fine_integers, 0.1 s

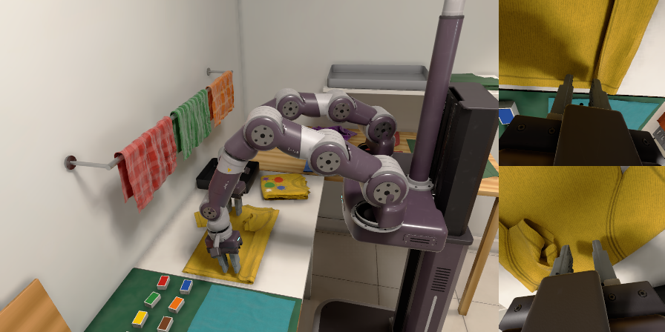R 538 -17 801, -4 0 -100, 97 -22 -4, 32. L 458 259 797, -16 0 -99, -99 0 16, 27. Base. Camera 156 988 1565, 26 -84 -48, -96 -27 -5
53789,-1680,80144,-24336,-19451,439,3242,45759,25898,79703,21368,-21358,-1726,2725,0,0,0

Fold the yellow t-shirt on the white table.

54259,-1463,82135,-24517,-19337,362,3242,46193,26012,81376,21654,-21641,-1161,2725,6,-5,1
